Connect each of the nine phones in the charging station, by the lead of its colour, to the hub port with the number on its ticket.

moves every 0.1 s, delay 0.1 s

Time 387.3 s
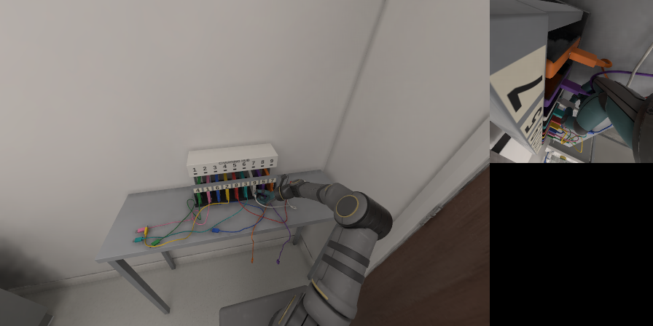C536 R511647386404495527493599492001t514529590i515548591m506537553e568580308

R499500502
R499500503
hold
R499500504
hold
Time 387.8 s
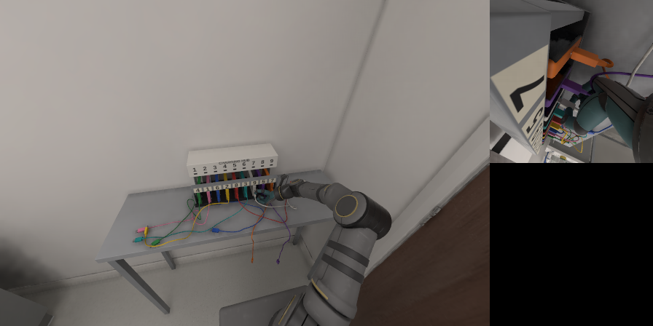C536 R511647387404495527493599492001t514529590i515548591m506537553e567580309

hold
hold
hold
hold
R500499501500499500500
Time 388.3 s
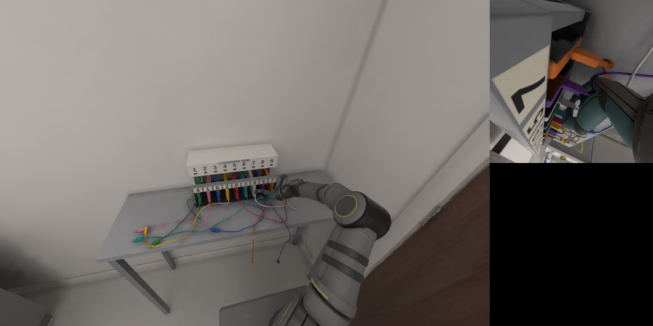C536 R511647387404495527493599492001t514529590i515548591m506537553e567580309

R501499500500498500500
R501499500500497500500
R501499501500496500500
hold
R500499501500498500500
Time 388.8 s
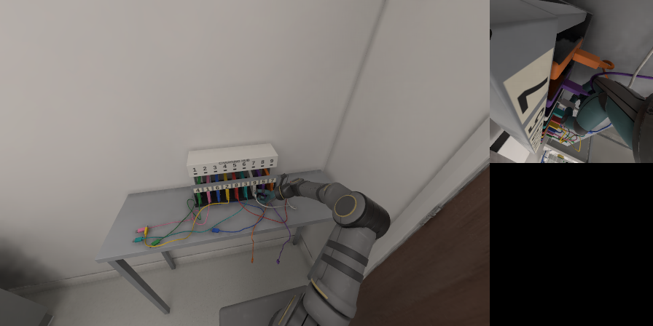C536 R512647386403495523493599491001t514529590i515548591m506537553e567581309

hold
hold
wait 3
R500500501
hold
R500501501
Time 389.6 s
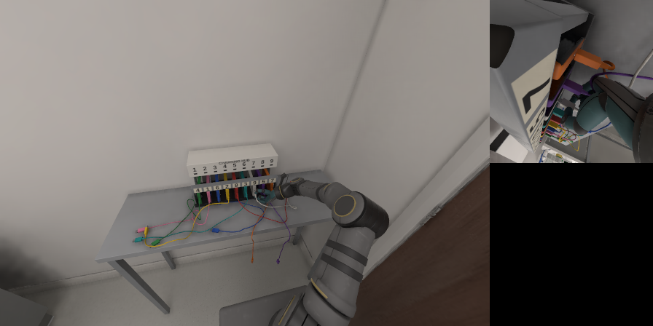C536 R512647386403495523493599491001t514529590i515548591m506537553e567581309

hold
R500501501
R500501501
hold
hold
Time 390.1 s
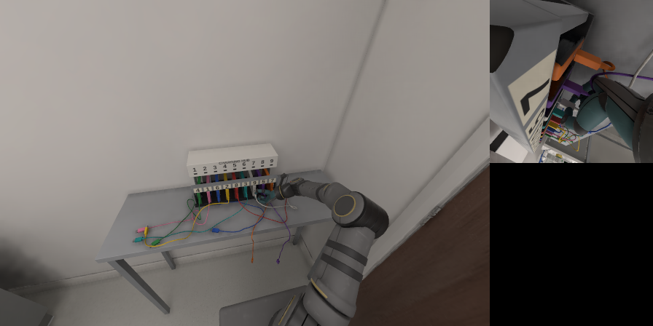C536 R512647386403495523493599491001t514529590i515548591m506537553e567581309

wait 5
Rt504521487i505481486
R499500502i505480485
Rt504522486
R499499503i505479485
R499499504
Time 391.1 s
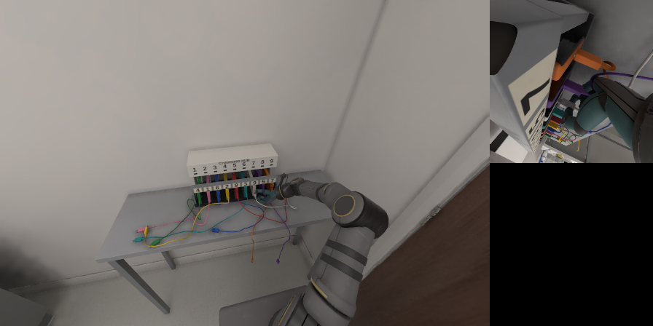C536 R511647386403495523493599491001t514529590i515548591m506537553e567581310

R499500506
R499500506
R499500506
hold
hold
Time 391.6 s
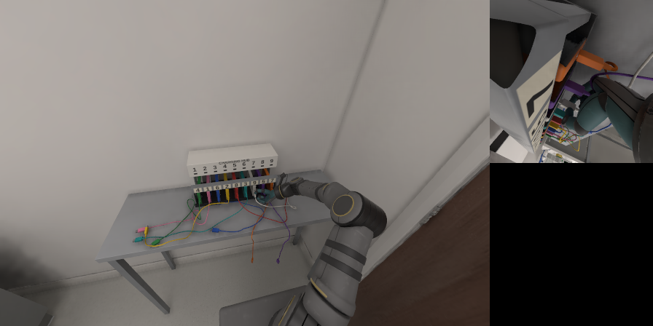C536 R511647387403495523493599491001t513529590i515548591m506537553e567582311

hold
hold
hold
R499500505500504500500t505523485i505478484
R499500506500508500500
R498500507t506523485
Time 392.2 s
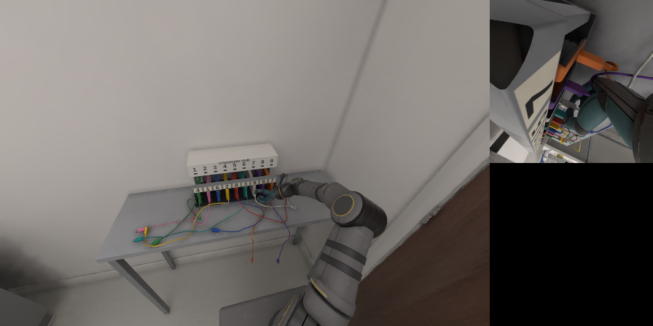C536 R511647388404495527493599491001t511530590i515548591m506537553e567581310

R498499507501504500500
R498499508
R498499509
R498499510
hold
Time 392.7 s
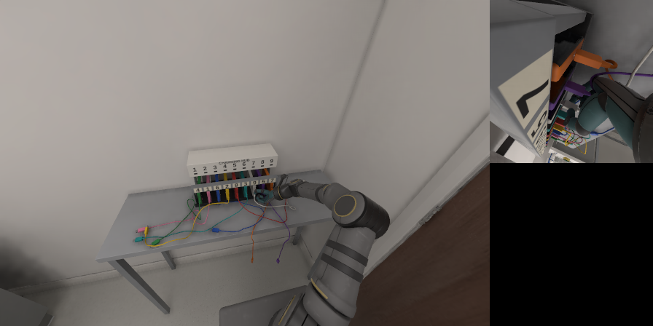C536 R511647389405495530492599492000t509530590i515548591m506537553e567581310

R499499508
hold
R500499505
R500499504
hold
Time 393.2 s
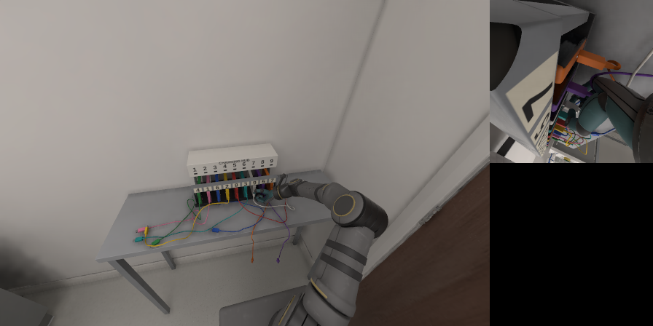C536 R511647389405495530492599492000t508530590i516548591m506537553e567581310

R500498504i505477483
hold
hold
R500499503500501500500
R501499502499502500500
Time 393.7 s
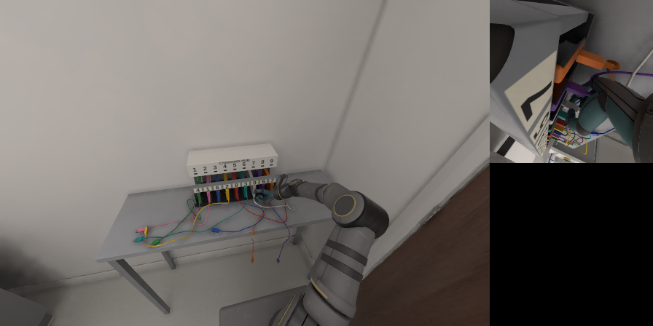C536 R511647389405495530492599492000t509530590i516548591m506537553e567581309

R502498502498504499500t509522486i505478484
R502498502496505499500
R503498502496507499500t508521486i504479485
R503498503495507499500
Ri505479485
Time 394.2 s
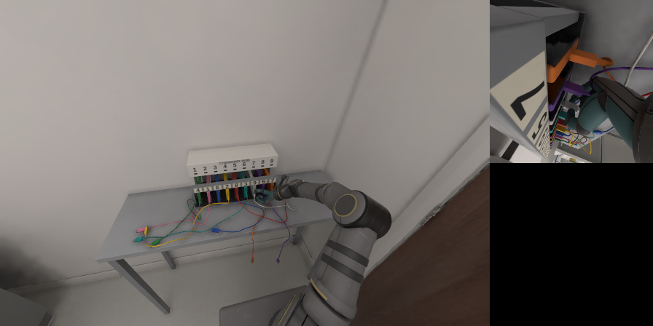C536 R511647389407498538492599487000t509530590i516548592m506537553e566578308

hold
Rt508520487
R503499503i505479484
hold
hold
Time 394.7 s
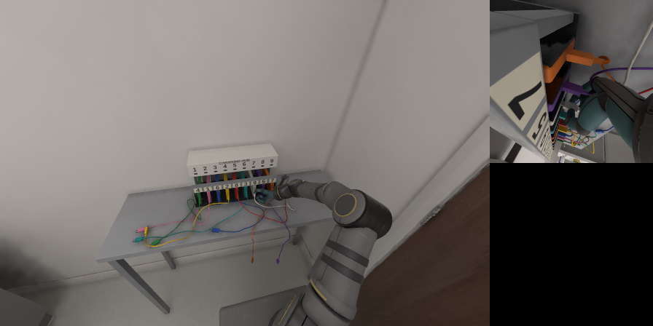C536 R511647389408499539492599486000t509530590i515548592m506537553e566577308

Rt507517490i504482487
R503500502t507514492i504484490
Rt506512494i503486491
R504500502t506511495i503487493
Rt505510495i502488493
Rt505510496i502489494
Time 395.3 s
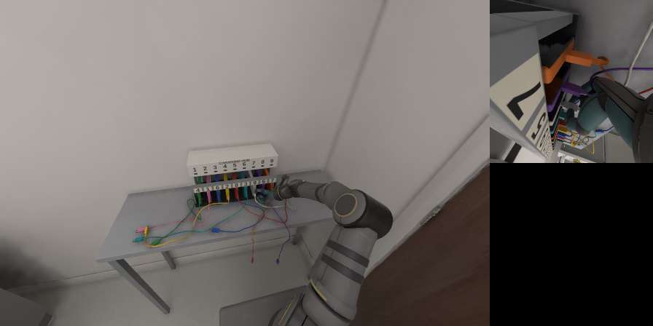C536 R512647389408499539493599486001t510529590i515548593m506537553e566577307

Rt504509496
Ri499489493
Rt504508497
hold
Ri498490493
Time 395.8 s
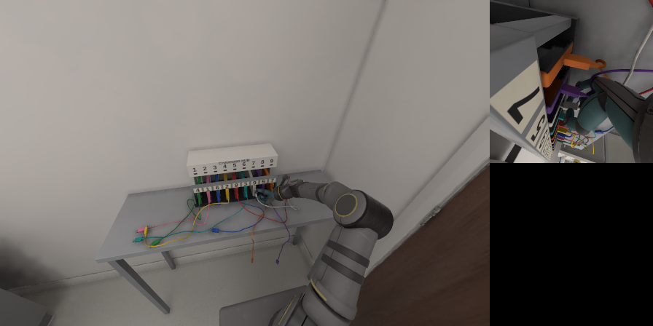C536 R512647389408499539493599486001t511529590i519549593m506537553e566577307

hold
Rt504508497
Ri501490494
R500500501t504508497
R500500501500501500500t504510496i502488493
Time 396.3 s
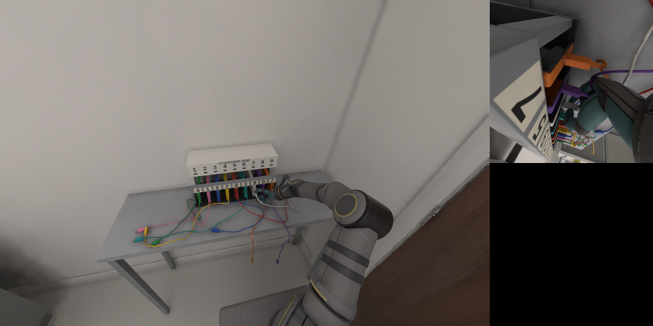C536 R512647389408499539493599486002t511529590i515549593m506537553e566577307

R499500501500506500500t505518491i504482487m500500501e503497495
R498500501499510500500t507524484i505476479
R498499502499509500500
R498500503499505499500t507524484
R498500505m500500499
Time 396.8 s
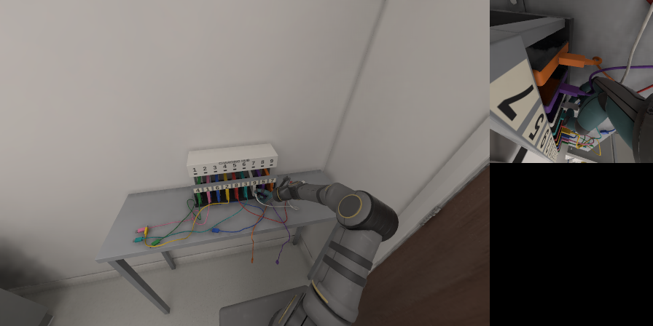C536 R512647389412499548491599486001t511529590i515549593m506537554e566576305

R497500507
R497500508
R498500509
R499499509
hold
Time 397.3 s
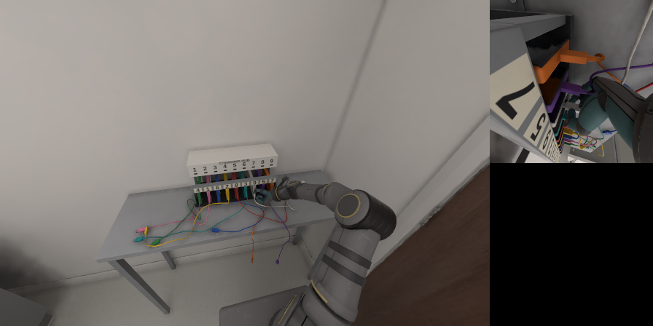C536 R511647390412500548492599486000t508530589i515548592m506537553e566576307

R500499508
Ri505477482
R501499506
R502499504
hold
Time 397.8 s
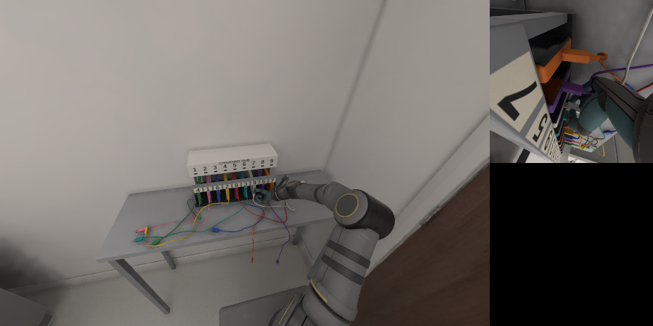C536 R511647391412500548492599486000t507531589i516548592m506537553e566576307

hold
hold
R502498504
R502498503t510519488i504480486
Rt509515491i503483489
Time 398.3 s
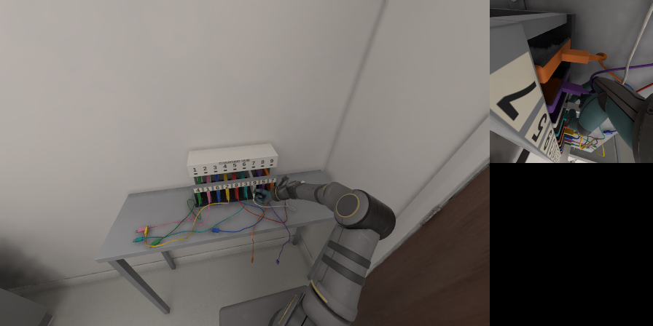C536 R511647390412500548492599486000t507531590i516548592m506537553e566576306

R503499502t509512493i503486492
Rt508510495i502488494
Rt507509496i502489495
R502499502t506509496i502490495
R502499501t506508496i502491495
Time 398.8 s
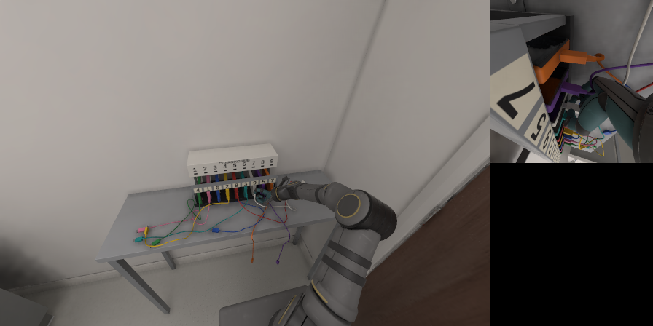C536 R511647390412500548492599486001t509529590i515548593m506537553e566576306

Rt505507497
R501499501i501491495
R501500501
Rt504507497
Ri502492496
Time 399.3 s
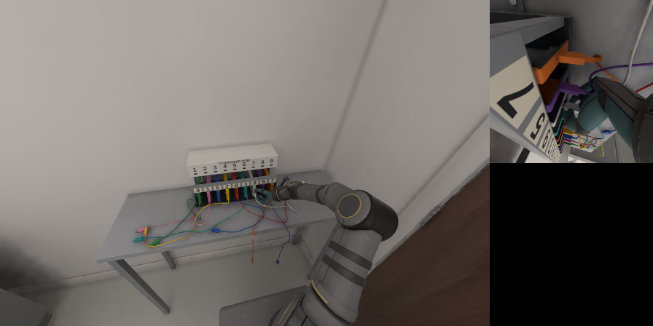C536 R512647389413500548492599486001t510529590i515548593m506537553e566575305

hold
Rt503507498
hold
hold
R501499500t503512494i501487492m500500501
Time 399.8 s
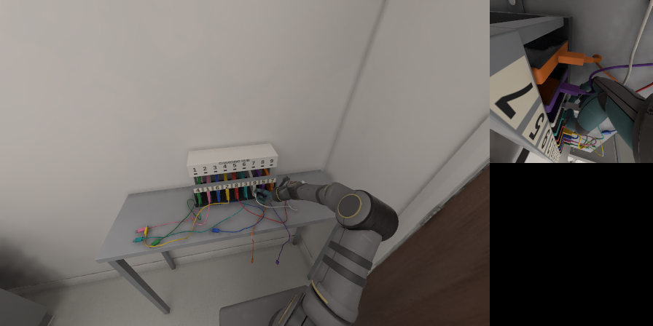C536 R512647389412500548492599486002t511529590i516549593m506537553e566575305

Rt504518490i503482487
R501499499499498500500t505521487i503479484
R502500500499496500500
R501501500498495500500m500500499
R501501500498495500500
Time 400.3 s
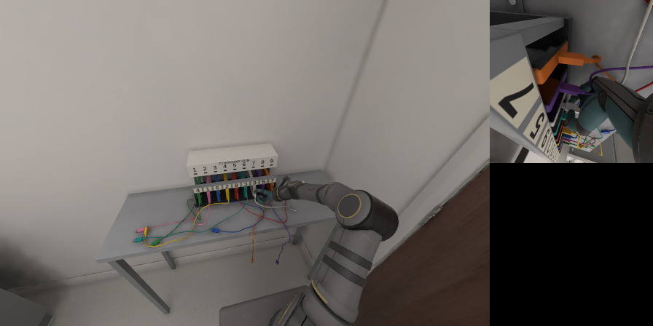C536 R512647389411500546492599485000t507530590i516546591m506537554e566576306

Ri504482487
R501500500499498500500
R500500500
hold
hold
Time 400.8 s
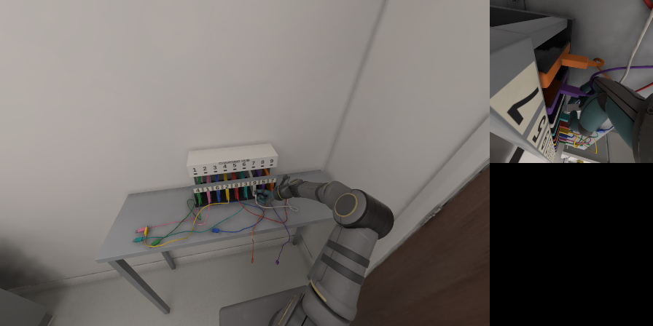C536 R512647389409501542493598483000t504530589i516545591m506537553e565576307

hold
hold
R500499497t512517490i503486489
R500497494t512515492i503487491
R500493489t512514493i503489493
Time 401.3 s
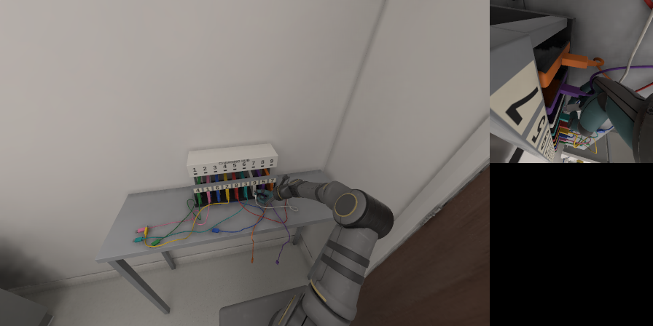C536 R512647388409501542493598483000t504530589i516545591m506537553e565576306

R501488486501499499500t511513493i502489493
R505479487503497498500t510512494i502491494
R509471490505495496500t508508497i501494497
R516468494508492493500t507507498i501495498
R521471497511489490500t505507498i501495497
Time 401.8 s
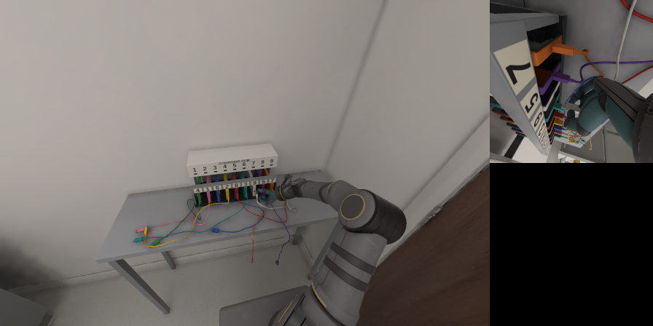C536 R514640383408502539497599486001t510528590i515547593m506537553e563569299

R526478500514485487500t503507497i501494496
R529486502516483485500
R530493504519481483500e505501497
R530498504520481482500e506503498
R529501504521480481500
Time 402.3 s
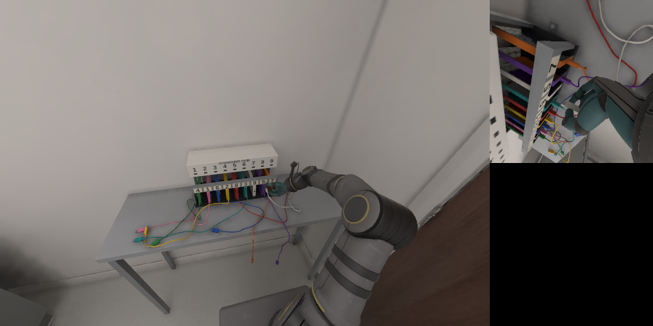C536 R526632382403516519519598512002t512528590i515548593m506537553e563567296

R529501504521481481500
R528502504521481482500t501506498
R526504504521481482500
R525506504521481482500
R524508505521481481500t502507498i502492496
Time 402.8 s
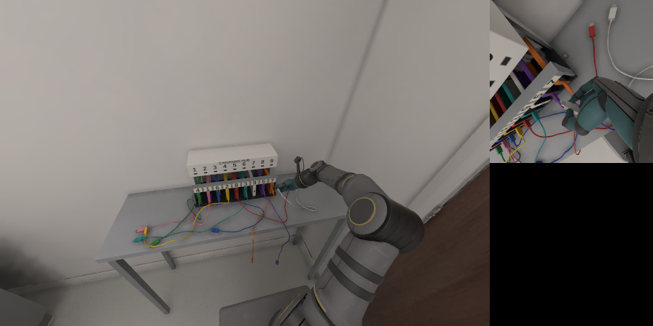C536 R538634383409540499535580549002t511528590i515548593m506537553e565568295

R523509505522481481500t501508497i502491495
R522510505523481481500t502507498i502492496
R521510504523481482500t502508497i501492495
R522511504523481482500t502509496i501491494
R521512504522481482500t502510496i501490494
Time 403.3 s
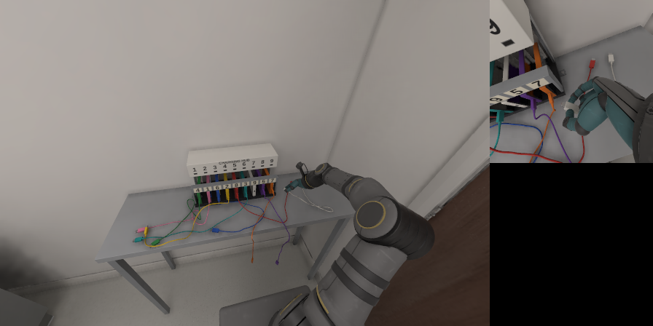C536 R549639385425566493534547582001t510528590i516548592m506537553e569569293

R521513504521482483500t502509496i501491495
R521517504519484485500t503510496i501490495
R521520504517486487500t504506498i500494497
R520523504515488489500
R518523503513490490500
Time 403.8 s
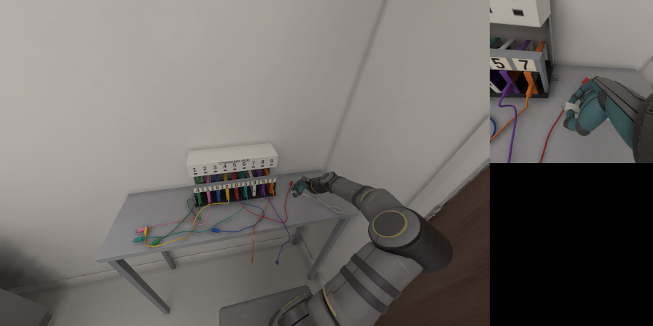C536 R559647387444583499518513598001t510528591i516548593m506537553e578575290

R515519503510493493500
R511514502506495495500
R505507501503497497500
R502503500
hold
